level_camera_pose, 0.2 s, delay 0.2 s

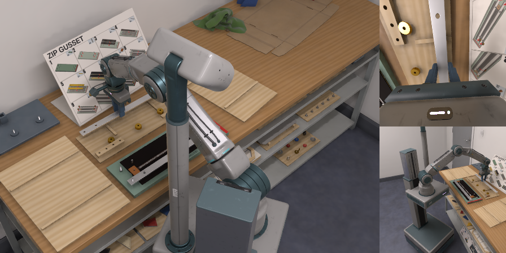R -262 1330 1360, 0 100 1, -66 -1 75, 26. Base. Camera 1379, 0 72 69, 100 0 0
R435833590500600501434499575026 B500500500

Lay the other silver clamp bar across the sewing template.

R443825580500600501434499575020
